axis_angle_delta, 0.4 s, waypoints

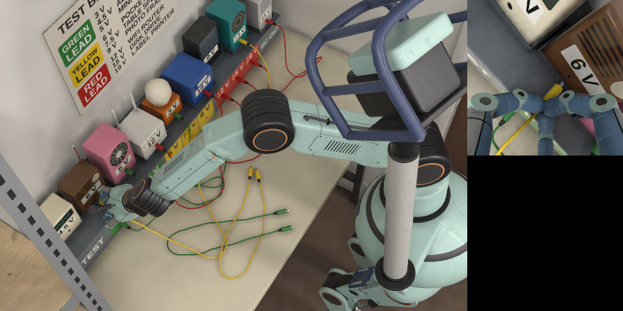R 612 408 108, 67 8 -74, 33 -92 21, 2, tips 0 -10 133, 5 3 130, -8 6 133. Base. Camera -164 806 1541, 34 -41 -84, -83 -55 -7

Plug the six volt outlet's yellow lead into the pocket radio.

position: 1.0 -0.1 0.0; rotation: 0.00 -0.15 -0.99 0.5; gripper: 0.0; thumb: 0.0 0.4 -0.3; index: -0.3 -0.2 -0.2; middle: 0.5 -0.4 -0.4
base: 0.0 0.0 0.0
